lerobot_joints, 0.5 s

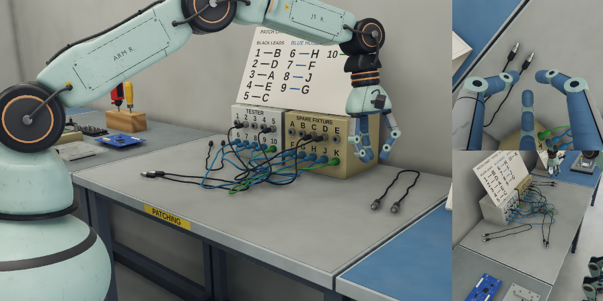R joints 27 49 53 -7 70 -130, 561 -344 121, -5 -18 -98, -27 95 -15, 27, tips 0 -22 147, 18 10 147, -19 11 147. Torso joints 272. Base. Camera -370 -846 415, 67 69 -26, 71 -70 -4
{"j1.pos": 27.2, "j2.pos": 49.0, "j3.pos": 52.5, "j4.pos": -7.3, "j5.pos": 69.6, "j6.pos": -130.1, "grip.pos": 19, "thumb_x.pos": 0.0, "thumb_y.pos": -21.8, "thumb_z.pos": 146.6, "index_x.pos": 18.3, "index_y.pos": 10.3, "index_z.pos": 146.9, "middle_x.pos": -18.6, "middle_y.pos": 10.7, "middle_z.pos": 146.9, "t1.pos": 272.0, "forward.pos": 0.0, "left.pos": 0.0, "turn_left.pos": 0.0}

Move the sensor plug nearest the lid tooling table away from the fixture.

{"j1.pos": 35.4, "j2.pos": 62.1, "j3.pos": 33.5, "j4.pos": 8.5, "j5.pos": 72.6, "j6.pos": -140.5, "grip.pos": 19, "thumb_x.pos": 0.0, "thumb_y.pos": -21.6, "thumb_z.pos": 146.9, "index_x.pos": 18.3, "index_y.pos": 10.3, "index_z.pos": 147.0, "middle_x.pos": -18.5, "middle_y.pos": 10.7, "middle_z.pos": 146.9, "t1.pos": 272.0, "forward.pos": 0.1, "left.pos": 0.1, "turn_left.pos": 0.0}
